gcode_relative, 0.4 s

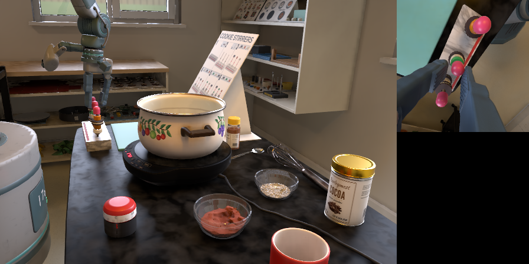R 281 425 123, -12 -4 -99, -96 -25 13, 27. Base. Camera 284 -710 397, 29 90 -32, 95 -30 2

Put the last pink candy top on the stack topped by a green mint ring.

G91 G1 X-14.1 Y-19.3 Z52.9 A0.5 B-1.7 C-0.1 S63.9
